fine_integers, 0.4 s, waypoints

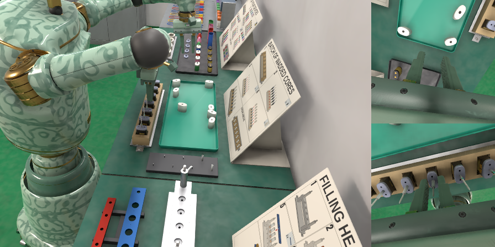R 389 3 89, 0 -1 -100, -14 -99 1, 18. L 542 233 170, 7 -12 -99, -99 8 -8, 30. Base. Camera 411 -941 678, 10 79 -60, 100 -8 5
38865,295,8947,31261,-2154,-52,1795,54242,23304,16982,21018,-22902,2145,3041,0,0,0

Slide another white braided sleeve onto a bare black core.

39111,51,12319,31264,-2163,-53,1796,54247,23277,16990,21016,-22902,2146,3041,5,4,1
